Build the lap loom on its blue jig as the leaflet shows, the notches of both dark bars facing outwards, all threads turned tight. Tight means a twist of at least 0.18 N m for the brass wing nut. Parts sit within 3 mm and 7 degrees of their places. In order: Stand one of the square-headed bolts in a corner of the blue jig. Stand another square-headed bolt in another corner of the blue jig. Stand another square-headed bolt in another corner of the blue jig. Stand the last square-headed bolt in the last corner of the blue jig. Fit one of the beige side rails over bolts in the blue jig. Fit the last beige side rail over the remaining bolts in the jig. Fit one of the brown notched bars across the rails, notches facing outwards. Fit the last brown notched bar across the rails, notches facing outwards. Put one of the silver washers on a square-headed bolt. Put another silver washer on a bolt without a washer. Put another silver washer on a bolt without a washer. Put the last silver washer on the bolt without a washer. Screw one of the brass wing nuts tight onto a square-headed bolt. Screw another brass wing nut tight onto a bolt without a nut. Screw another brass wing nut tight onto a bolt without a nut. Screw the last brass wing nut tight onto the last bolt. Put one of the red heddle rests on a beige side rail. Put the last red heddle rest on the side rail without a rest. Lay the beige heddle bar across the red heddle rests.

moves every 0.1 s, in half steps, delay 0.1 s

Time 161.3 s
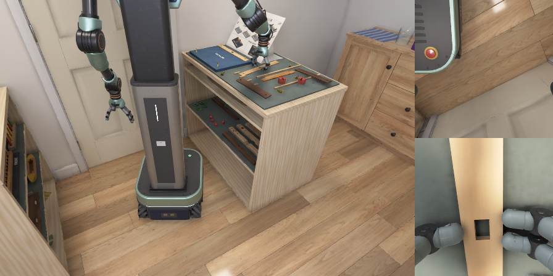C539 R582670636500600500438500578031t500475629i512523630m488523630e553579570 L368720564494600500400494502126t500575645i512426647m488426647e374592526

R498486500t500514494i500489496m500489496
R498480500
R498478498i500488496m500488496
R500476498t500514493
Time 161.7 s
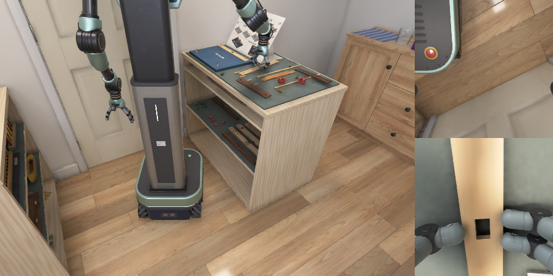C539 R582668637500600500438500578030t500475629i512522630m488522630e554578569 L368720564494600500400494502126t500575645i512426647m488426647e374592526

R500476498
R498482500
hold
hold
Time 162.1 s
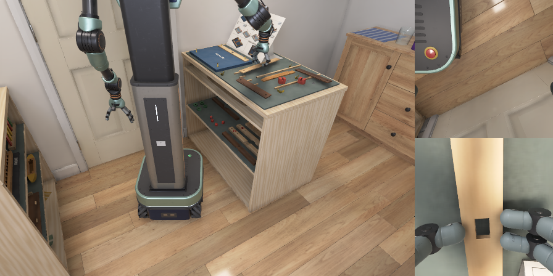C539 R582664637500600500438500578029t500475630i512522630m488522630e557576567 L368720564494600500400494502126t500575645i512426647m488426647e374592526

hold
R498470498
R495446492500498500500
R481438474500494498500
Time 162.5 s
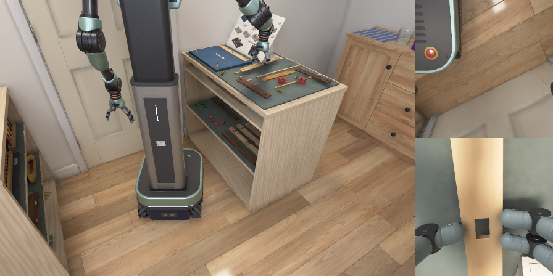C539 R582660637500600500438500578029t500475630i512522630m488522630e557575567 L368720564494600500400494502126t500575645i512426647m488426647e374592526

R460452450500490500500 L498500498
R440466432500484500500
R426478426500480502500
R414490431498474502500
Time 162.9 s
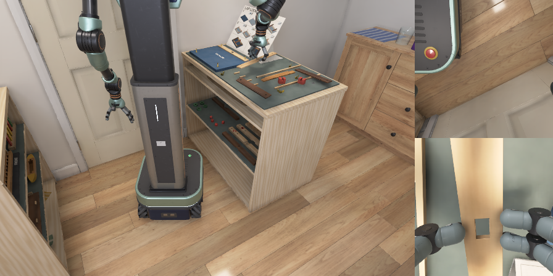C539 R573652626501600500431501572029t500475630i512522630m488522630e567561556 L368720564494600500400494502126t500575645i512426647m488426647e374592526

R407496440498470502500
R401498462498464502500
R398498485498458502500
R401498513500456502500
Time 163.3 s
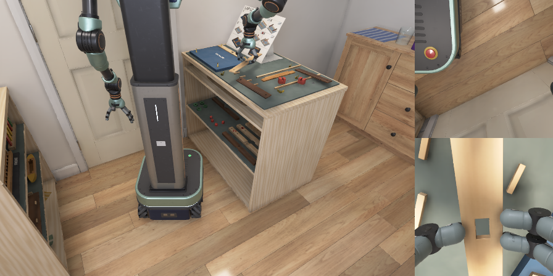C539 R554651616500600499416500555029t500475630i512522630m488522630e571553549 L368720564494600500400494502126t500575645i512426647m488426647e374592526

R405498536500454502500
R413498556500456502500
R417498567500456502500
R422500575500458502500
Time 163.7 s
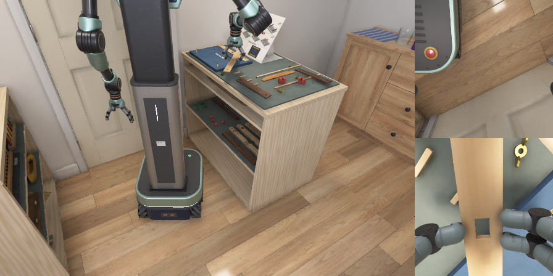C539 R536651624499600500403499526029t500475630i512522630m488522630e554576547 L368720564494600500400494502126t500575645i512426647m488426647e374592526

R422500581500456502500
R424498583500456500500
R424498583500456500500
R424498581500456502500
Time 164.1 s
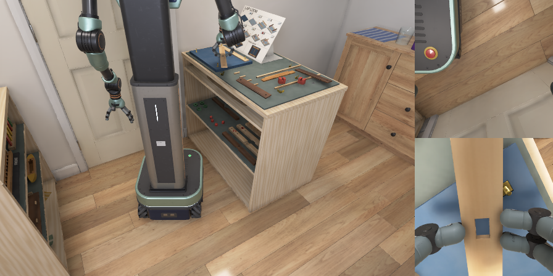C539 R520651641498600499400498495029t500475630i512522630m488522630e530594560 L368720564494600500400494502126t500575645i512426647m488426647e374592526

R424498579500456502500
R426498574502458502500
R431498566502460502500
R439498555502464502500
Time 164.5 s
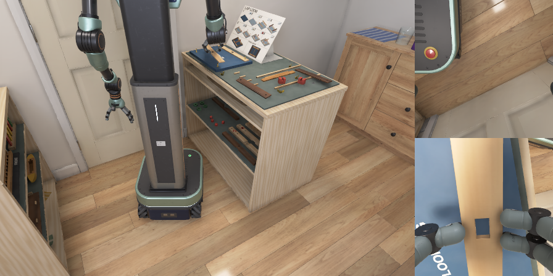C539 R505651657497600498406496465029t500475630i512522630m488522630e509599577 L368720564494600500400494502126t500575645i512426647m488426647e374592526

R452498541502472500500
R470498523502484500500
hold
hold
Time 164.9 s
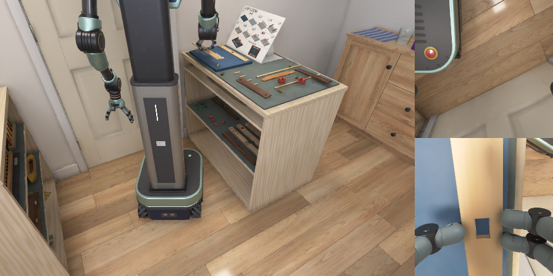C539 R496651665497600498414496450029t500475630i512522630m488522630e499597586 L368720564494600500400494502126t500575645i512426647m488426647e374592526

hold
hold
hold
R502498498
hold
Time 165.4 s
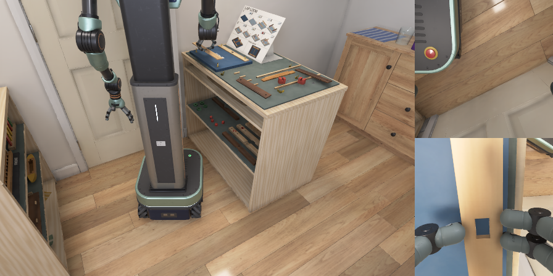C539 R496651665497600499413496450029t500475630i512522630m488522630e499597586 L368720564494600500400494502126t500575645i512426647m488426647e374592526

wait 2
R502512498
R500526498
R500530498
R500524498
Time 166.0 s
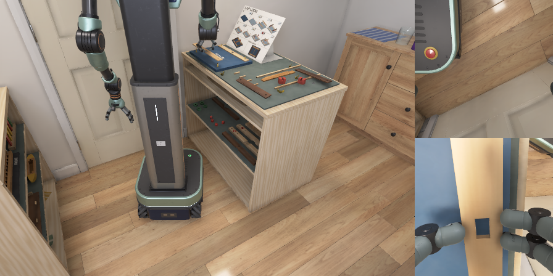C539 R497654664497600498413496450029t500475630i512522630m488522630e499597586 L368720564494600500400494502126t500575645i512426647m488426647e374592526

R500512498
R500504498
hold
hold
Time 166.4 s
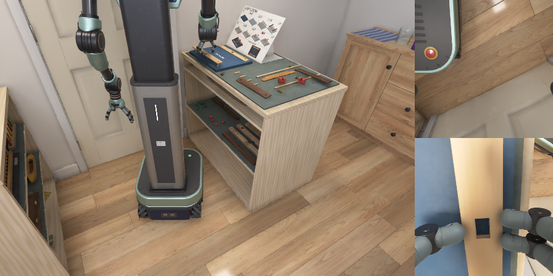C539 R497658664497600499413496450029t500475630i512522630m488522630e499597586 L368720564494600500400494502126t500575645i512426647m488426647e374592526

R500500498
R500504500
R500508500
R500508500
R500508498
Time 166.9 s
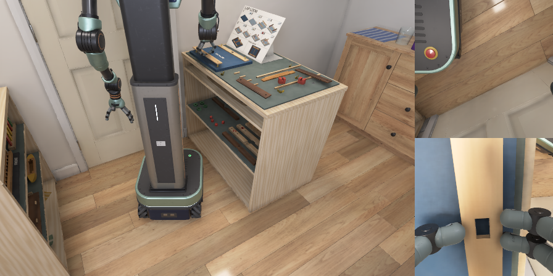C539 R497659665497600498413496450029t500475630i512522630m488522630e499597586 L368720564494600500400494502126t500575645i512426647m488426647e374592526

R500508498
R502508498
R502508498
R500508498
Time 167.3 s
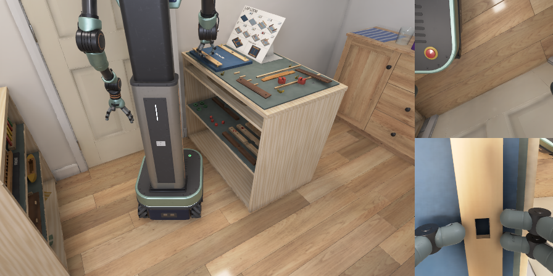C539 R497661665497600498413496450029t500475630i512522630m488522630e499597586 L368720564494600500400494502126t500575645i512426647m488426647e374592526

R500508498
R500508498
R500508498
R500508498
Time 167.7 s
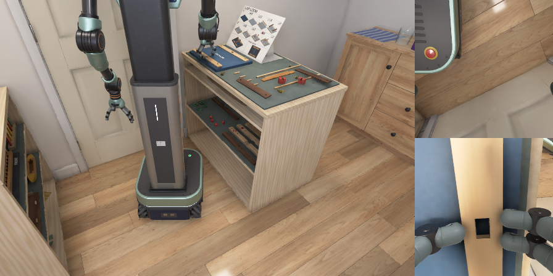C539 R497663665497600499413496450029t500475630i512522630m488522630e499597586 L368720564494600500400494502126t500575645i512426647m488426647e374592526

R500508500
R500506500
hold
hold
R500498498
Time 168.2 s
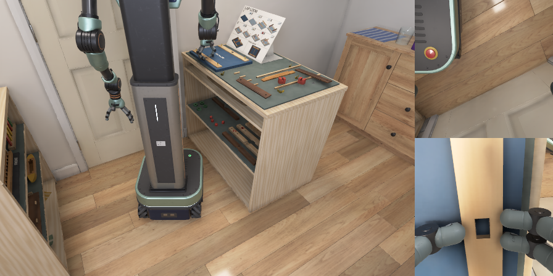C539 R497665665497600499413497450029t500475630i512522630m488522630e499597587 L368720564494600500400494502126t500575645i512426647m488426647e374592526

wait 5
Rt500509495i500493497m500493497
R502498498t500502500i500499500m500499500
Rt500499500i500501500m500501500
Rt500497500i500503500m500503500
R500500498t500496500i500504500m500504500
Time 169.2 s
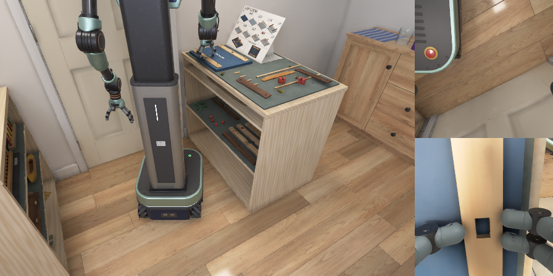C539 R497664665497600499413496450030t500475630i512522631m488522631e499597587 L368720564494600500400494502126t500575645i512426647m488426647e374592526

Rt500496500i500504500m500504500
Rt500498500i500503500m500503500
hold
Rt500501500
hold
R500494498
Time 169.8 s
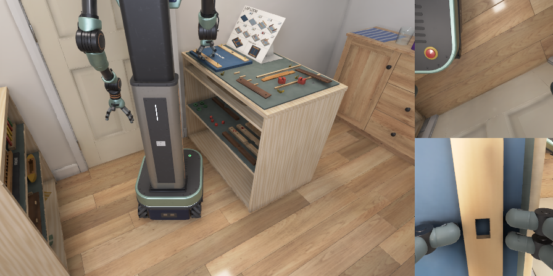C539 R497665665497600499413496450039t500471630i512527631m488527631e499597586 L368720564494600500400494502126t500575645i512426647m488426647e374592526

R500486498
R500478498
R500468498
R502464498
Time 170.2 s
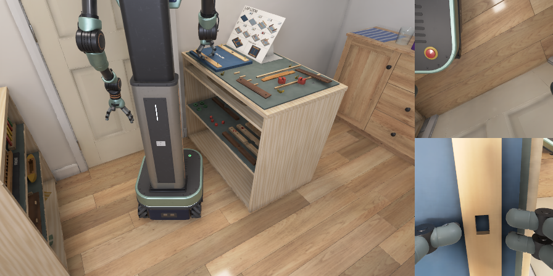C539 R497662665497600499413497450038t500472630i512527631m488527631e499597586 L368720564494600500400494502126t500575645i512426647m488426647e374592526

R502468498
R502478498
R500488498
hold
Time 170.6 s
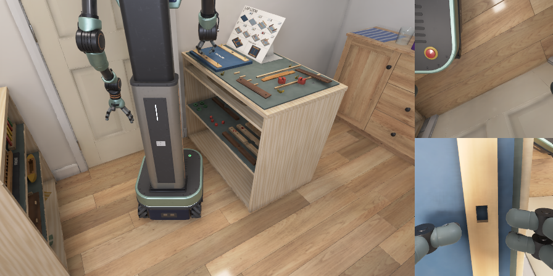C539 R497656664497600499413496450038t500472630i512527631m488527631e499597586 L368720564494600500400494502126t500575645i512426647m488426647e374592526

hold
hold
R507494487500516500500t500494501i500506502m500506502
R515488474500532500500
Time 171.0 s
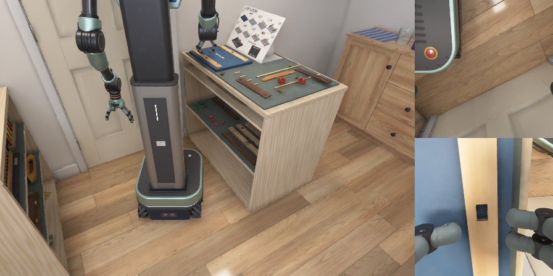C539 R497656664497600499413496451038t500472630i512527631m488527631e499597586 L368720564494600500400494502126t500575645i512426647m488426647e374592526

R524488457500550498500t500495501
R527492451500562498500i500503500m500503500
R528498445498570498500
R530500446498572498500
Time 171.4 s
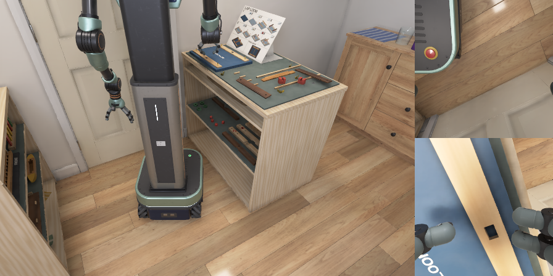C539 R501654656498600500401497486050t500466631i512533632m488533632e503599578 L368720564494600500400494502126t500575645i512426647m488426647e374592526

R530500444500574498500
R530498446500572498500
R530498446500572498500
R530498446500572498500
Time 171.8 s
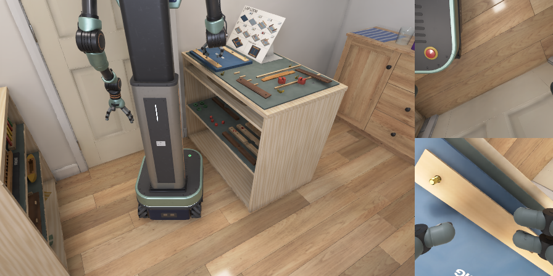C539 R507654645499600500407499536050t500466631i512533632m488533632e509600567 L368720564494600500400494502126t500575645i512426647m488426647e374592526

R530500444502574498500
R528500447502572500500
R530500446502572500500
R531498448502570500500
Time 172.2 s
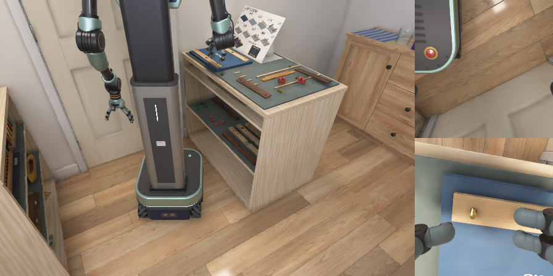C539 R514654634500600501437499578050t500466631i512533632m488533632e518598555 L368720564494600500400494502126t500575645i512426647m488426647e374592526

R528498447502572498500
R528500447500572500500
R528500447502572500500
R531498448502572500500
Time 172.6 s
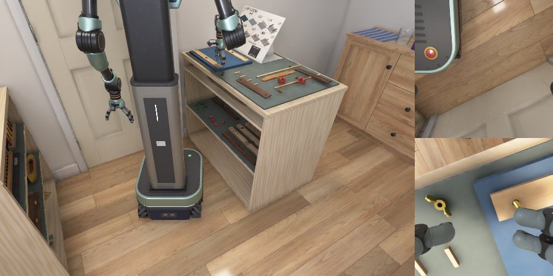C539 R520654623501600502482498598050t500466631i512533632m488533632e528593545 L368720564494600500400494502126t500575645i512426647m488426647e374592526

R530498446502572500500
R530500446502572500500
R528500447504574500500
R527498449504572500500
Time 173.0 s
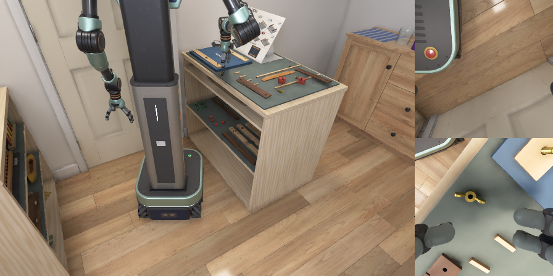C539 R526654612503600503533496594050t500466631i512533632m488533632e541583536 L368720564494600500400494502126t500575645i512426647m488426647e374592526

R527498451504568500500
R527500453502566502500
R524500459502558502500
R518498466502546500500
